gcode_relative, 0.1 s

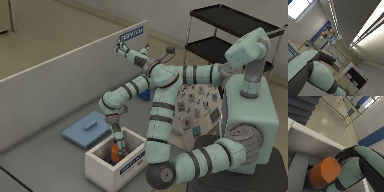R 490 1 984, -1 0 -100, -48 88 0, 74, tips 12 -4 105, 18 83 105, 4 82 106. L 444 64 1507, 23 -97 8, -97 -24 -9, 81, tips 13 10 103, 18 -89 104, 3 -89 105. Base. Camera 300 1197 2036, 7 -84 -54, -99 -13 7

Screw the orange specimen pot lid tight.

T1 G91 G1 X-0.7 Y0.9 Z-0.3 A0.1 B-0.4 C1.0 S74.6
T2 G91 G1 X-0.1 Y0.7 Z0.0
